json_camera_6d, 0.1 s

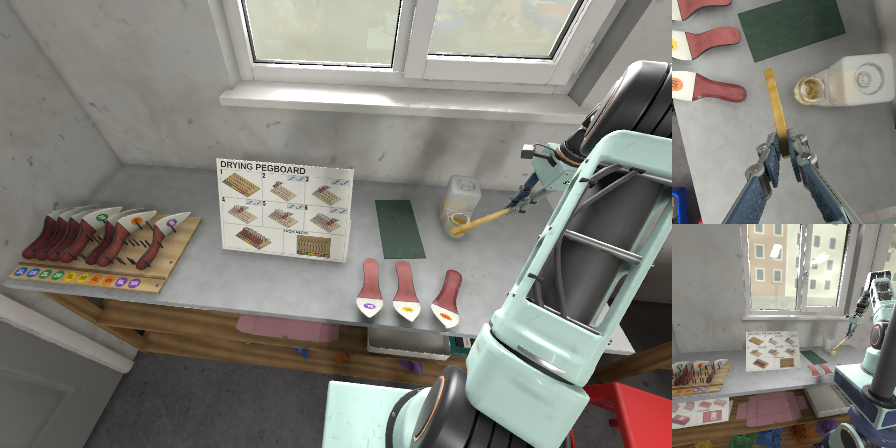R 484 -43 749, -15 56 82, 5 -82 57, 13. Base. Head 6 49. Camera 762, 0 -66 -75
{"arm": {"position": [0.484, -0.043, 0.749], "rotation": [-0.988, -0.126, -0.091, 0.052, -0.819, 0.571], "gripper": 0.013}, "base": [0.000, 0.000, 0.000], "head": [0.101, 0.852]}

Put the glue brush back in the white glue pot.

{"arm": {"position": [0.484, -0.093, 0.753], "rotation": [-0.999, 0.008, -0.035, -0.028, -0.784, 0.620], "gripper": 0.010}, "base": [0.000, 0.000, 0.000], "head": [0.098, 0.850]}
